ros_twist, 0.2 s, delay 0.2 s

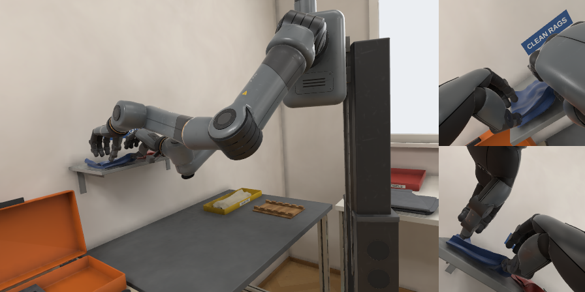R 648 52 376, 79 -35 -50, 45 -22 87, 20, tips 17 28 124, 25 65 124, 6 65 125, -14 65 121. L 690 127 378, 39 -25 -89, -79 40 -46, 20, tips 17 -28 123, 25 -65 125, 6 -65 125, -14 -65 121. Base. Camera 115 978 502, 23 -96 -13, -97 -22 -8

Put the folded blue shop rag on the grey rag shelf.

right_twist: {linear: {x: -0.090, y: -0.047, z: 0.061}, angular: {x: 0.15, y: 0.37, z: 0.01}}
right_gripper: {position: 0.020}
right_thumb: {thumb_x: 0.000, thumb_y: 0.000, thumb_z: 0.000}
right_index: {index_x: 0.000, index_y: 0.000, index_z: 0.000}
right_middle: {middle_x: 0.000, middle_y: 0.000, middle_z: 0.000}
right_ring: {ring_x: 0.000, ring_y: 0.000, ring_z: 0.000}
left_twist: {linear: {x: -0.007, y: 0.017, z: 0.056}, angular: {x: 0.08, y: 0.10, z: 0.02}}
left_gripper: {position: 0.020}
left_thumb: {thumb_x: 0.000, thumb_y: 0.000, thumb_z: 0.000}
left_index: {index_x: 0.000, index_y: 0.000, index_z: 0.000}
left_middle: {middle_x: 0.000, middle_y: 0.000, middle_z: 0.000}
left_ring: {ring_x: 0.000, ring_y: 0.000, ring_z: 0.000}
cmd_vel: {linear: {x: 0.000, y: 0.000}, angular: {z: 0.00}}
